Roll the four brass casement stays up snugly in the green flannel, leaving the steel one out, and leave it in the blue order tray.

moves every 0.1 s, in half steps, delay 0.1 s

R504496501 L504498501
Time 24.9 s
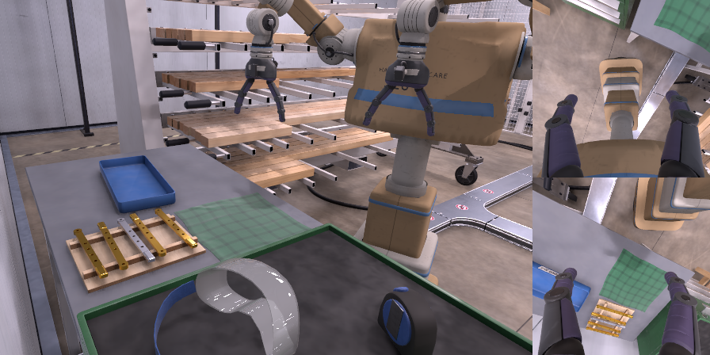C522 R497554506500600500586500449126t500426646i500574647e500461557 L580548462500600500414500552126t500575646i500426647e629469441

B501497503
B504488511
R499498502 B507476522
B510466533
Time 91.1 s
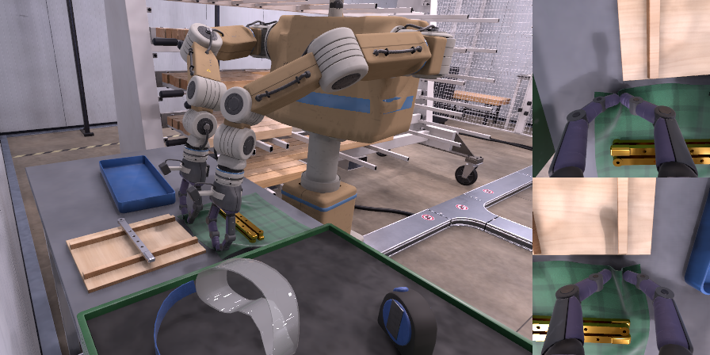C522 R454611457486598490444501583009t500481644i500506642e458512510 L477611424486598490443500582000t500506642i500491642e534511428

Rt500515494i500482491
Rt500509497i500490496 Lt500482491i500525487
Rt500506499i500495499 Lt500482490
Lt500481490
Rt500507498i500494498 Li500526485
R504496505t500511496i500488495 L505496503
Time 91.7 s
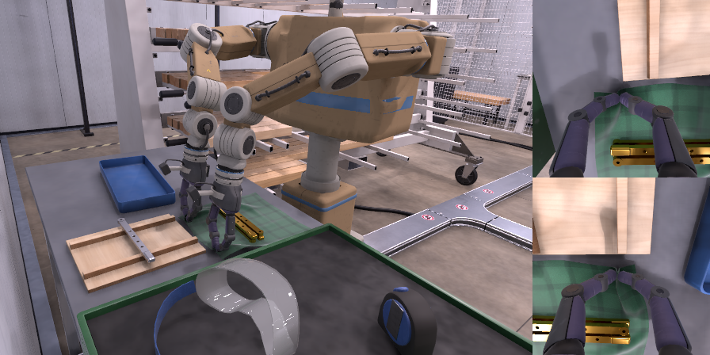C522 R454611458486598490444500583000t500485644i500502642e458512510 L477611424486598490443500582000t500505644i500490643e534511428

R514486512499500502500t500514494i500484492 L515486510499500502500t500480489
R526476518498500503500t500516493i500482490 L527474517498502503500i500527485
R536470525499500504500t500510496i500490495 L536468522498502503500
R541468528499502504500t500509497i500492497 L540468527498502503500
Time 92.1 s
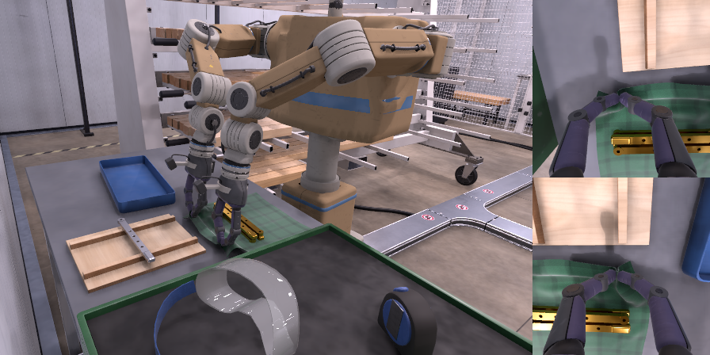C522 R458608460484598489444500583000t500485645i500502642e456509511 L481607426484598489444500583000t500505644i500490644e536508425

R544472531 L543472530
R544476531t500511496i500490495 L546478529
R542484531t500514494i500486493 L543484530t500480488
R542490531t500510496i500491496 L543490530
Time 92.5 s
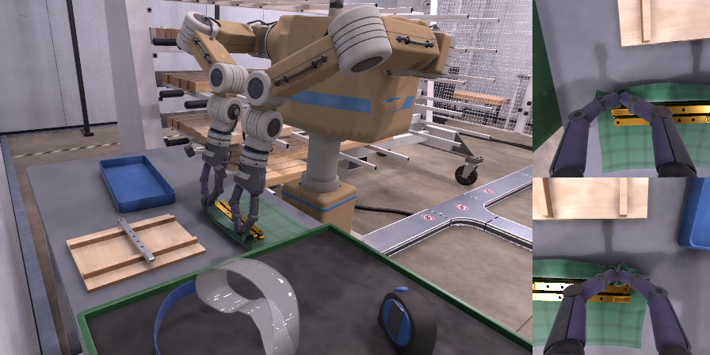C522 R467602466482598488445500583000t500485645i500502643e455504512 L490602433482598488445500583000t500505644i500490644e541502420

R540498527 L541498526
R535504524 L535504524
R531506522i500490496 L531506522
R528506519 L528506519
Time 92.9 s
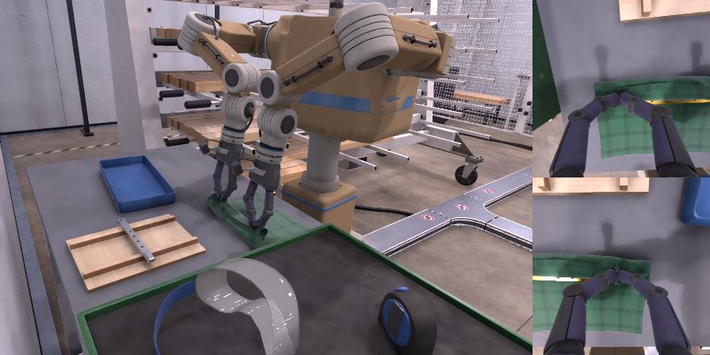C522 R476603472482598489445500583000t500485645i500502643e457505511 L499603438482598488445500583000t500505644i500490644e543501418

R516504511 L516504511
Rt500511496
hold
Ri500490495
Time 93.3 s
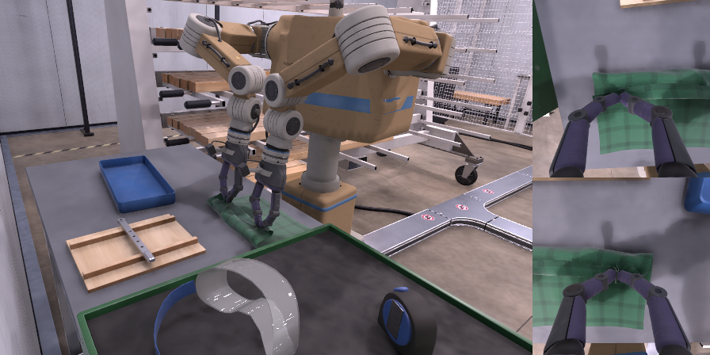C522 R478604473483598489445500583000t500485646i500502644e458505510 L501604440483598489445500583000t500505644i500490644e543502418

hold
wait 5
Rt500509496i500494497 Lt500485492i500522489
Rt500503499i500505501 Lt500499498i500508497
Rt500497500i500514503 Lt500511501i500495502
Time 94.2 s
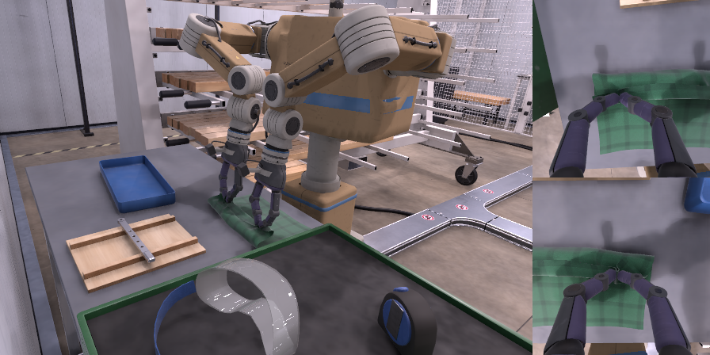C522 R478604473483598489445500583000t500485646i500502644e458505510 L500604440483598489445500583000t500505644i500490644e543502418

Rt500496501i500516503 Lt500513502i500492503
Rt500495501i500513502 Lt500513502i500490503
Ri500506500 Lt500506501i500494501
Ri500502500 Lt500501500i500498500
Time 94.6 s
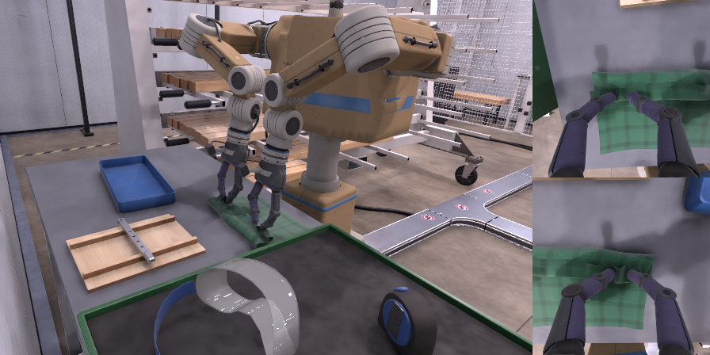C522 R478604473483598489445500583020t500482646i500518647e458505511 L500604439483598489445500583021t500520646i500482647e543502418

R502496504t500498500i500502500 L502496504t500501500i500498500
R510488510501500498500 L512488508501500498500
R521478515502500497500t500497500i500503500 L521476515502500497500t500504500i500496500
R530474520505500493500t500496500i500504500 L530474520503500495500i500496500
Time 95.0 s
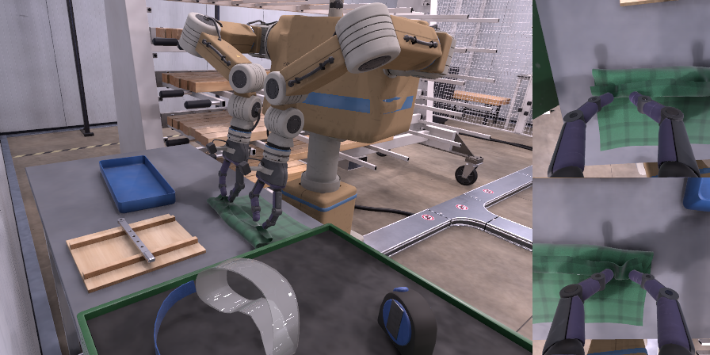C522 R479602475484598489445500583023t500480646i500519647e457505511 L502602440483598489445500583023t500520646i500481647e543501418

R536476525506500492500t500497500 L536476525506498492500t500503500
R538480526507500490500t500496500i500505500 L538480526506498492500t500504500i500496500
R538484526508498488500i500503500 L540484527504500491500i500496500
R538486526508498488500t500495500i500505500 L540486527505500489500t500505500i500495500e501486503
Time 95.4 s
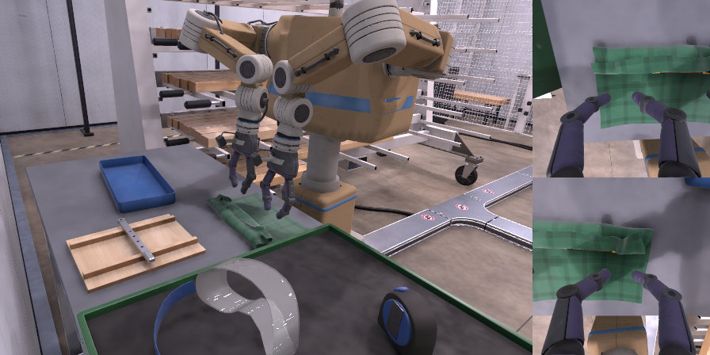C522 R487598480490599494444500583032t500476646i500524647e457502511 L510598446488599493444499583032t500525646i500476647e545498417

R540486527508500488500t500497500i500503500 L540486527507500490500
R540486527508500488500t500495500i500505500 L540486527506500492500t500505500i500495500
R540486527508500488500t500497500i500503500 L540486527504500491500
R537486528508500488500t500495500i500505500 L538486526504500491500t500504500i500495500
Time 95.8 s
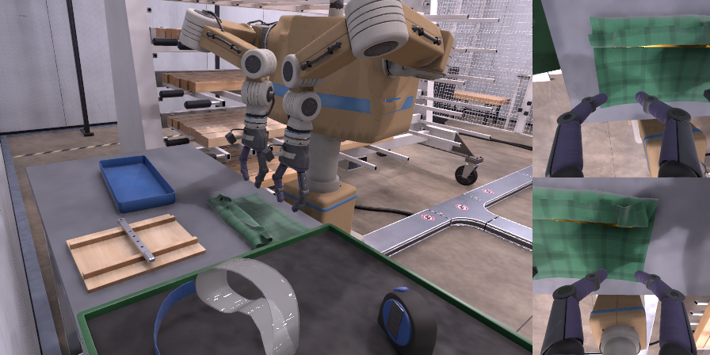C522 R496595485498600499444500583041t500471646i500528647e457502511 L518595451495600497444500583042t500530646i500471647e546495417

R532488524507500490500i500504500 L533488525506500492500t500503500
R523492516505500493500 L522490518
L509494508
L503498502
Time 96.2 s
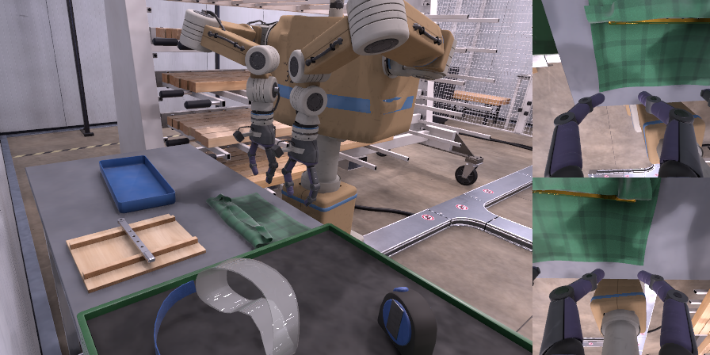C522 R501593489504600503444500583049t500467646i500532647e457502511 L524593455499600500444500583049t500533646i500467647e546494417

R501498503
hold
hold
R499522504 L501522503
R499546504 L501548503500498500500
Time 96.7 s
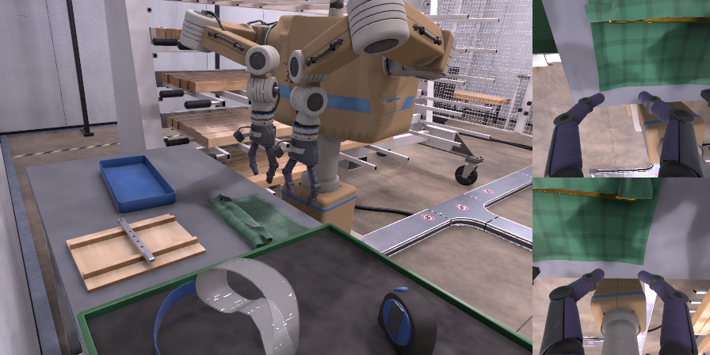C522 R501593489504600503444500583049t500467646i500533647e457502511 L524593455499600500444500583049t500533646i500467647e546494417

R498560503 L501562503
R499562502 L502562501500500500500
R501552503 L502552501
R501534503 L502534504
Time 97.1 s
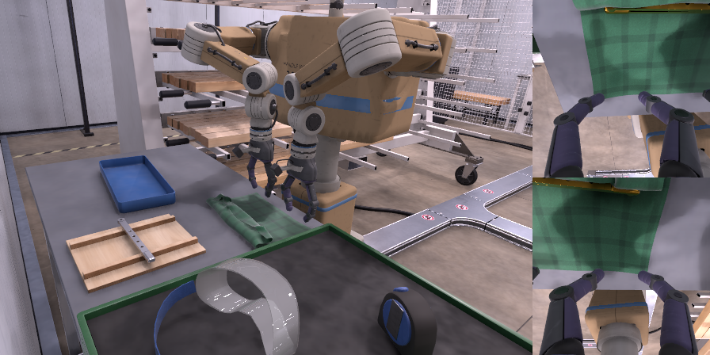C522 R501606490504600504444499583049t500467646i500533647e458511510 L524606455500600500443500582049t500533646i500467647e544504417

R501516503 L502516504
hold
R501502503
Rt500499500
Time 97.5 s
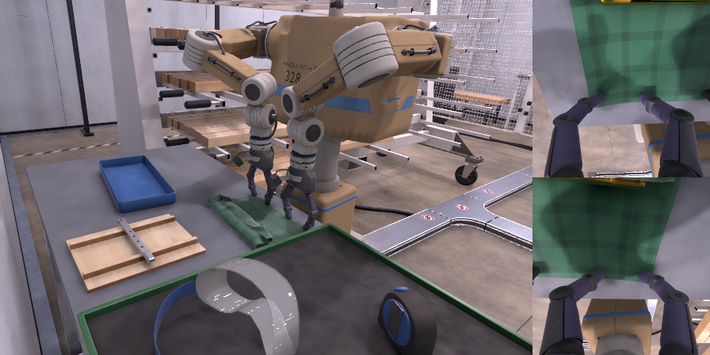C522 R501610490504600503444500583049t500467646i500533647e458514510 L524610455500600500444500583050t500533646i500467646e543508417

hold
R501500503
R501498503t500505500i500495500 Lt500495500i500504500
hold
Ri500495500
Rt500505500i500495500 Lt500495500i500504500
Rt500505500i500495500 Lt500495500i500504501
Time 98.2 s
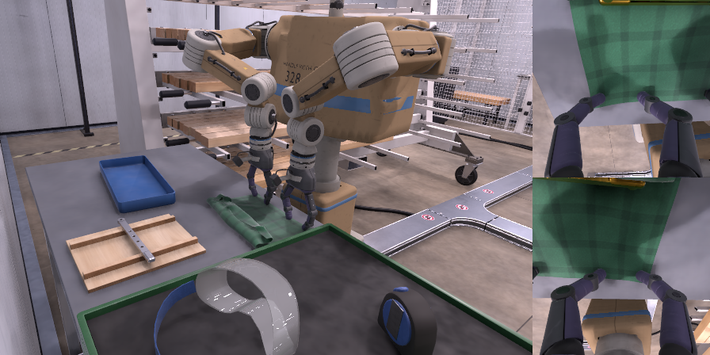C522 R501610490504600503444500583042t500470646i500529646e458514510 L524610456500600500444500583045t500531646i500469646e543508417

Rt500506500i500495500 Lt500499500
Rt500503499i500495500 Li500504501
Rt500501499i500495500 Li500505500
Ri500495500 Li500505500
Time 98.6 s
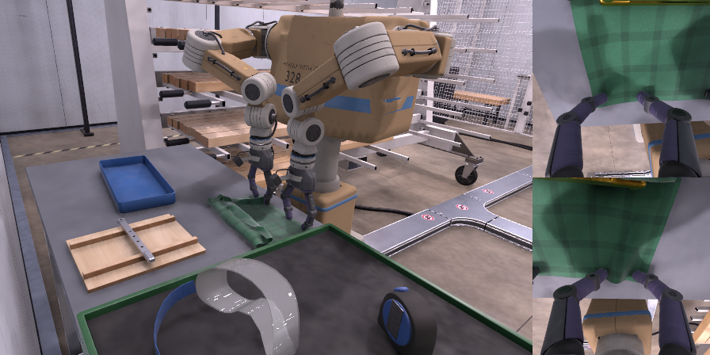C522 R501610489504600503444500583035t500472646i500523646e458514510 L524610455500600500444500583043t500532646i500472647e543508417

Ri500495500 Li500505500
Rt500501500i500495500 Lt500499500i500505500
Rt500500501i500495500
Rt500499500i500495500 Li500504500
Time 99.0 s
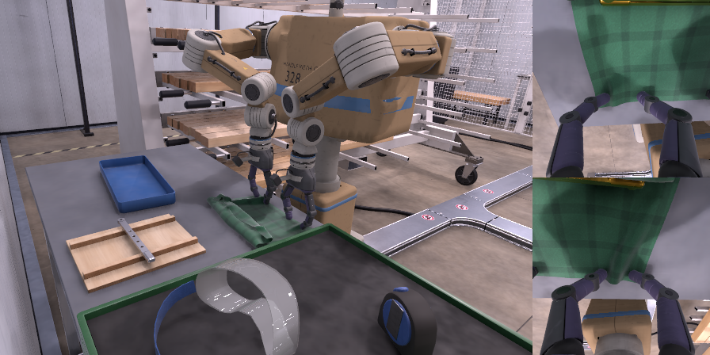C522 R501610490504600503444500583030t500471646i500517646e458514510 L524610456500600500444500583037t500531646i500477646e543508417

Ri500495500 Li500504501
Ri500495500 Li500504501
Ri500495500 Li500504501
Ri500495500 Li500505500
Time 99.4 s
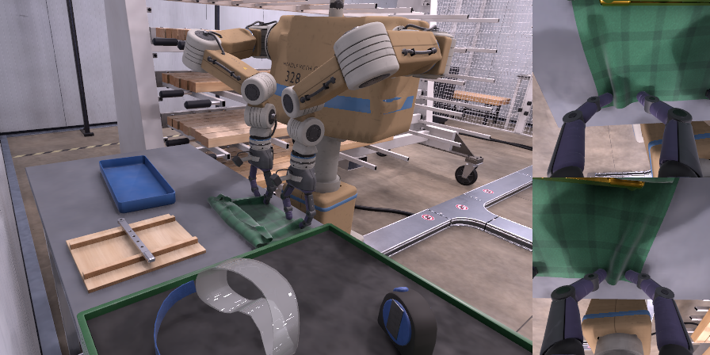C522 R501610490504600503444500583026t500470646i500512646e458514510 L524610455500600500444500583034t500531646i500481646e543508417

Ri500495500 Li500505500
Ri500495500 Li500505500
Ri500495500 Li500504500
Ri500495500 Li500504500
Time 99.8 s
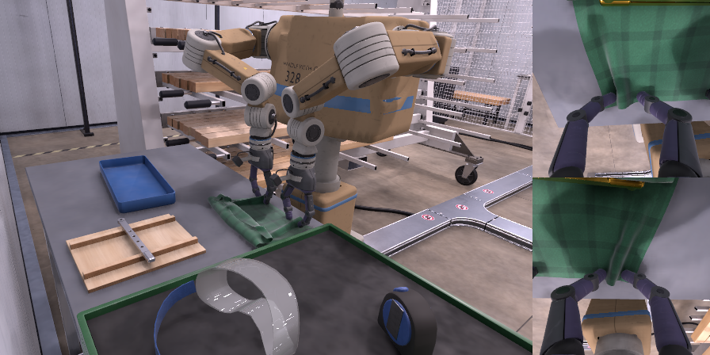C522 R501610490504600503444500583020t500470646i500507647e458514510 L524610456500600500444500583029t500531646i500486646e543508417

Ri500495500 Li500504501
Rt500504499i500494497 Li500504501
Rt500515496i500482489 Li500504500
Rt500524492i500472480 Li500505500
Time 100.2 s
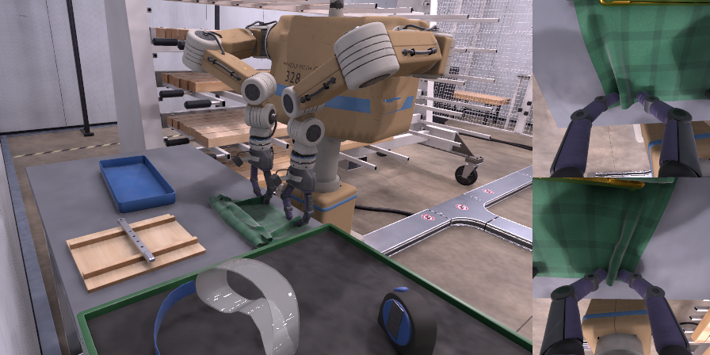C522 R501610490504600503444500583014t500471646i500501646e458514510 L524610456500600500444499583024t500531646i500491646e544508417

Rt500523492i500473481 Li500504500
Li500504501
Li500504501
Rt500521491 Li500504500
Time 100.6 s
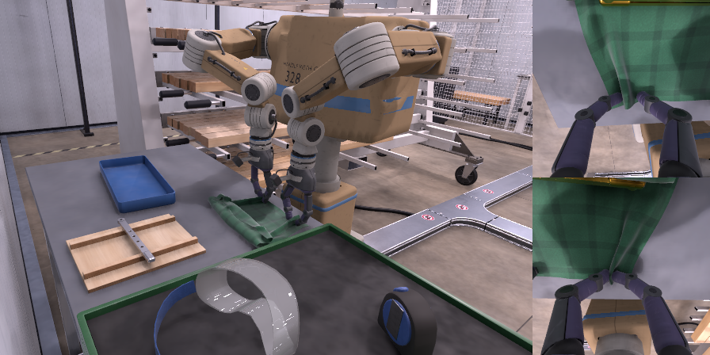C522 R501610490504600503444500583000t500478645i500494642e458514510 L524610456499600501444499583019t500531646i500496646e544508417

Lt500489498i500511494
Lt500479494i500523485
Lt500472490i500530478
Ri500476482 Lt500477491i500523483
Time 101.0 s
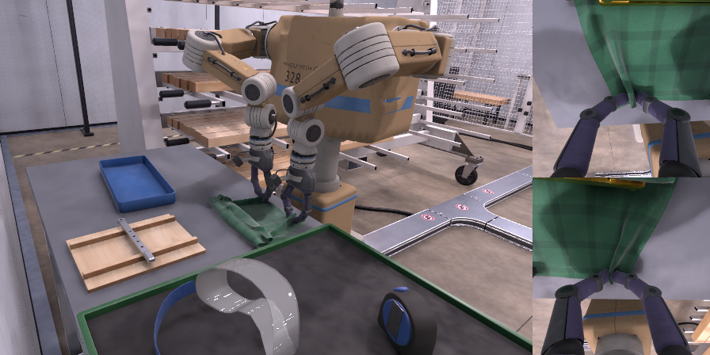C522 R501610490504600503444500583000t500478645i500494642e458514510 L524611456499600501444499583000t500524645i500508641e543509417

hold
hold
R489482495 L490482490
R474466485 L474466482e502464497
R464454478 L463454477
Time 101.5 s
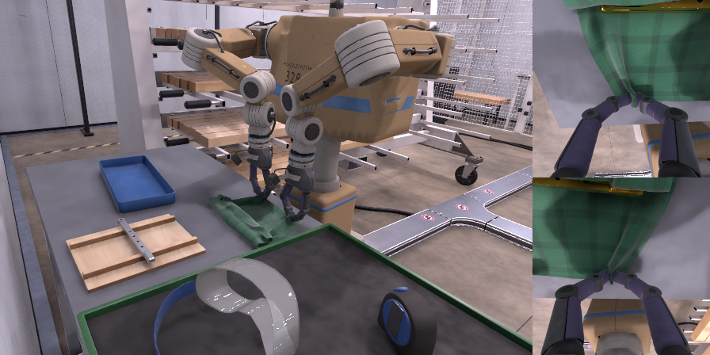C522 R499608488504600503444500583000t500478645i500494642e458513511 L522609454500600500444499583000t500523645i500508641e544508417

R457450475 L456448472498502499500
R452454471500502500500 L452452467501502498500
R447460468 L446456465502500497500
R443470466 L443468463503500495500
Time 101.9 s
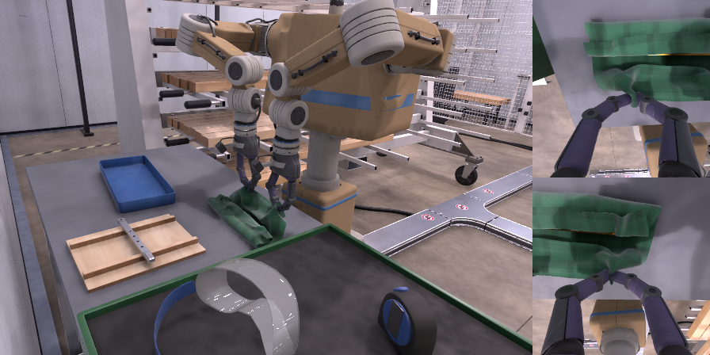C522 R488598481504600503445500583000t500478645i500494642e453503514 L511598446501600501444500583000t500523645i500508641e544497417

R442480465500500500500 L441478462503500495500
R443494466501500498500 L443494463502500494500
R443506466501500498500 L445508464502500494500
R452520471501500498500 L453520470502500497500
